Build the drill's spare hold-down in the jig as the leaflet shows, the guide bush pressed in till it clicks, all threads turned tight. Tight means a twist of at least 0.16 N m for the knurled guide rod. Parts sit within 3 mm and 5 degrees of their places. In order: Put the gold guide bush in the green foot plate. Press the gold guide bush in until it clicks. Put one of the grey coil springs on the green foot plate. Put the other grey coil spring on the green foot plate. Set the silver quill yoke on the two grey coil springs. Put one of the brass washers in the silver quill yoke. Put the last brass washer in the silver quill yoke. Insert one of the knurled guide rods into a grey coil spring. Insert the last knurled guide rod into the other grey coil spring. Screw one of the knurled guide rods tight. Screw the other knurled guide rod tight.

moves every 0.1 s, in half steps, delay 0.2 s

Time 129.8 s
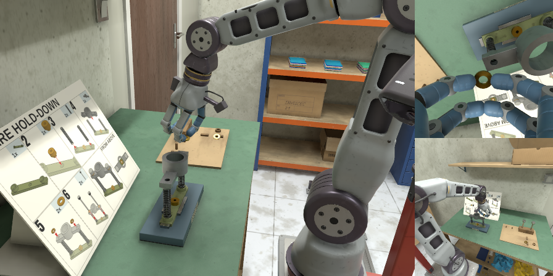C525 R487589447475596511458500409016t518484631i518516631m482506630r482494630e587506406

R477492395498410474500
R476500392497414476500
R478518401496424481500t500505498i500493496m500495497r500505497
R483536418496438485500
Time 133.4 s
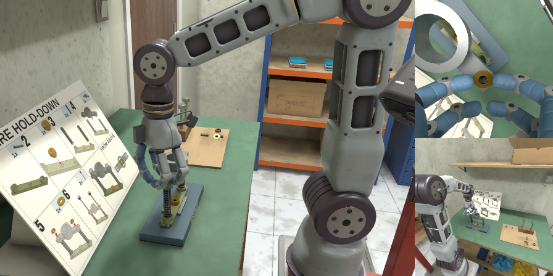C525 R480600410500600496562497422023t518480631i518519631m482513630r482487630e569505411

Ri500499500r500498500
Ri500498500m500501500
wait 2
R500494500
R500484500
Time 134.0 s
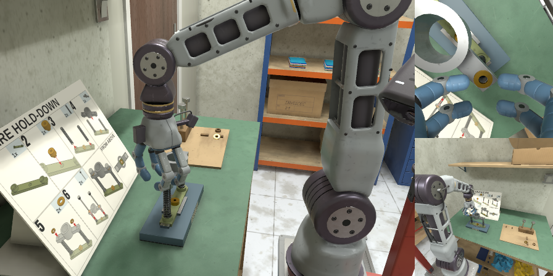C525 R480600410500600496562497422031t518477631i518523631m482523631r482477631e569505411

R500472500
R499464502
R500468500
R498478499
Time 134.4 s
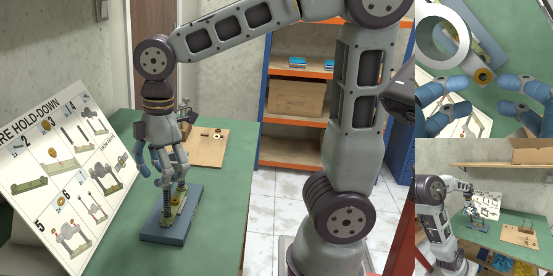C525 R480597410500600496562497422030t518477631i518523631m482523631r482477631e570505411

R500490500
hold
hold
hold
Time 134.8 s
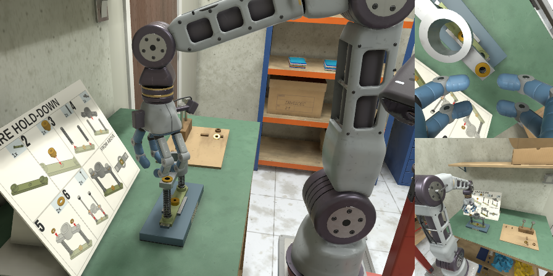C525 R480592410500600496562497422030t518477631i518523631m482523631r482477631e571505411

hold
R503496509500504500500t500499500i500501500m500501500r500499500
R506492523501508503500
R514484548500518507500
R521480569499528512500r500499500
R530480595500542517500
